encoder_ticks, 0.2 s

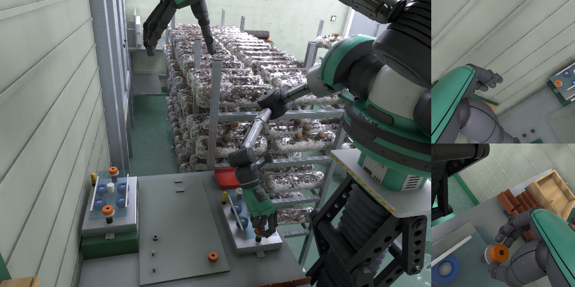R joints 35 44 -67 106 83 -64 -67, 291 -60 85, 1 0 -100, -40 92 0, 30, tips 16 24 125, 24 70 125, 6 69 125, -10 40 65, -22 40 58. L joints 121 5 -86 61 -97 91 -124, 533 -50 606, 0 0 -100, -100 0 0, 96, tips 15 12 123, 21 -106 124, 4 -106 125, -13 -107 122, -28 -104 102. Torso joints 448. Base. Camera 603 526 720, -22 -85 -48, -97 22 6
2442,2554,1286,3258,2991,1316,1282,30,16,24,125,24,70,125,6,69,125,-10,40,65,-22,40,58,3425,2109,1073,2747,943,3078,634,96,15,12,123,21,-106,124,4,-106,125,-13,-107,122,-28,-104,102,448,0,0,2048

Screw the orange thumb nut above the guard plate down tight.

2527,2452,1235,3146,3054,1117,1002,31,15,24,125,24,70,125,6,69,125,-10,40,66,-22,40,60,3425,2110,1073,2747,944,3078,634,96,15,12,123,21,-106,124,4,-106,125,-13,-107,122,-28,-104,102,448,0,0,2048
